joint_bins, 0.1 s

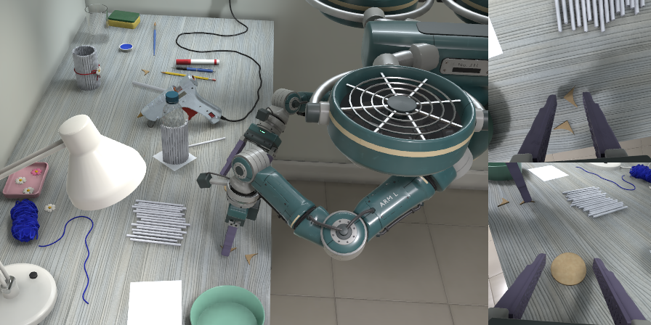R joints 18 25 -28 107 -129 57 -22, 405 -28 24, 48 66 -57, 81 -59 1, 70. L joints 53 34 -48 91 -127 99 34, 414 187 27, 18 -2 -98, -11 -99 0, 38. Torso joints 438. Camera 372 1120 1014, 1 -77 -63, -100 -4 3

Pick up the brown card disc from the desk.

127 128 128 127 128 127 127 222 128 128 128 128 128 128 128 121 128
